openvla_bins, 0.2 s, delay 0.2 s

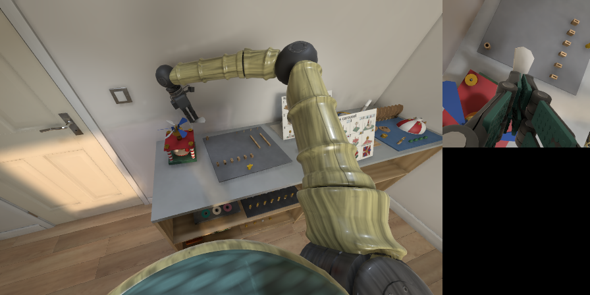R -152 -159 784, 32 59 74, 44 60 -67, 2. Base. Head -21 42. Camera 1488, 0 -74 -68

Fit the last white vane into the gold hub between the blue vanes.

112 130 131 128 140 140 0 128 128 128 128 128
